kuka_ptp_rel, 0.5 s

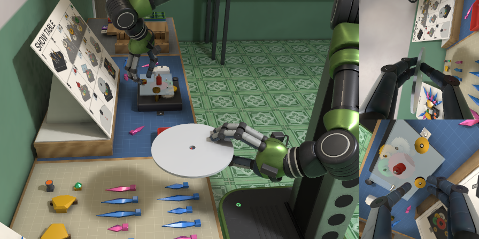R joints -15 29 42 -18 -107 -27, 538 -130 88, 0 0 -100, 73 68 0, 31, tips 0 -25 146, 12 24 147, -12 24 147. L joints 67 -13 77 61 -80 -115, 384 336 177, 88 -45 17, 15 -8 -98, 0, tips 0 9 144, 12 -7 146, -12 -6 146. Torso joints 825. Base. Camera 528 928 625, -9 -83 -56, -100 9 2

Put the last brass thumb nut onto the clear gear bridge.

R: PTP_REL {A1 6.92, A2 -6.45, A3 14.58, A4 -13.40, A5 3.81, A6 -26.76}
R: GRIP(31.6)
L: PTP_REL {A1 -0.12, A2 0.03, A3 -0.04, A4 0.01, A5 0.10, A6 0.06}
